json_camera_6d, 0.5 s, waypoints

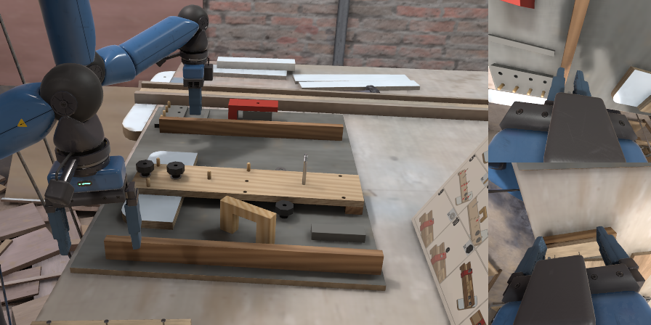R -206 112 787, 4 89 46, 99 -8 7, 90. L -125 -141 1413, -1 89 45, 0 45 -89, 20. Base. Camera 1411, 2 -89 -46
{"right": {"position": [-0.206, 0.112, 0.787], "rotation": [-0.094, -0.453, 0.887, 0.995, -0.079, 0.066], "gripper": 0.090}, "left": {"position": [-0.125, -0.141, 1.413], "rotation": [1.000, 0.010, 0.005, 0.000, 0.450, -0.893], "gripper": 0.020}, "base": [0.000, 0.000, 0.000]}

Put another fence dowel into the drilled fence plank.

{"right": {"position": [-0.206, 0.112, 0.787], "rotation": [-0.094, -0.452, 0.887, 0.995, -0.078, 0.066], "gripper": 0.090}, "left": {"position": [-0.199, -0.192, 1.543], "rotation": [1.000, 0.010, 0.022, 0.015, 0.462, -0.887], "gripper": 0.020}, "base": [0.000, 0.000, 0.000]}
